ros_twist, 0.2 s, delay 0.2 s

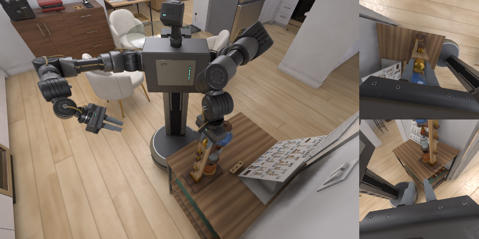R 485 -247 379, -7 80 -60, 100 8 0, 24. L 578 124 401, 0 -1 -100, -85 -53 0, 27. Base. Camera 921 3 953, -64 2 -77, 1 100 2

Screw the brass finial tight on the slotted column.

right_twist: {linear: {x: 0.000, y: 0.000, z: 0.000}, angular: {x: 0.00, y: 0.00, z: 0.00}}
right_gripper: {position: 0.024}
left_twist: {linear: {x: 0.000, y: -0.002, z: 0.002}, angular: {x: 0.00, y: 0.00, z: 0.00}}
left_gripper: {position: 0.039}
cmd_vel: {linear: {x: 0.000, y: 0.000}, angular: {z: 0.00}}
